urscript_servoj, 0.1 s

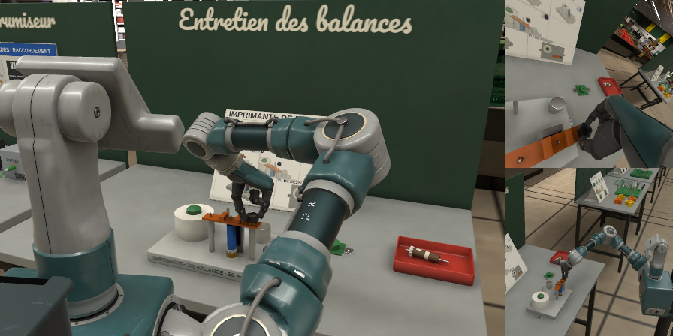R joints 121 25 -113 92 86 -101 120, 582 -119 145, 1 0 -100, 46 -89 0, 14, tips 14 26 124, 15 65 125, 7 45 63, -10 42 56, -22 42 51. Torso joints 559. Base. Camera -319 -221 572, 94 11 -33, 11 -99 0
servoj([2.1163, 0.4426, -1.9693, 1.5973, 1.4938, -1.7599, 2.0992])
rq_move(218)
set_thumb([0.014, 0.026, 0.124])
set_index([0.015, 0.065, 0.125])
set_middle([0.007, 0.045, 0.063])
set_ring([-0.010, 0.042, 0.056])
set_little([-0.022, 0.042, 0.051])
set_torso([0.559])
set_base([0.000, 0.000, 0.0000])

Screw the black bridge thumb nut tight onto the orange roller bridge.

servoj([2.1169, 0.4549, -1.9634, 1.6105, 1.4827, -1.7393, 2.0579])
rq_move(222)
set_ring([-0.011, 0.042, 0.057])
set_base([0.000, 0.000, -0.0003])
